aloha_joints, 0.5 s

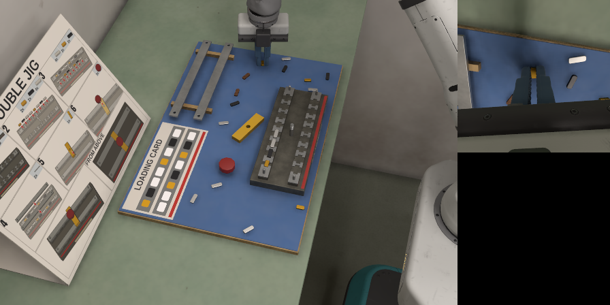R joints 29 40 91 0 49 44, 576 -286 26, 0 0 -100, -95 -30 0, 7. Torso joints 429. Camera 269 738 991, 23 -59 -77, -94 -33 -3
[0.505, 0.693, 1.590, -0.004, 0.854, 0.760, 0.06, 0.429]

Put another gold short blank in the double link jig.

[0.506, 0.660, 1.576, -0.004, 0.903, 0.759, 0.00, 0.429]
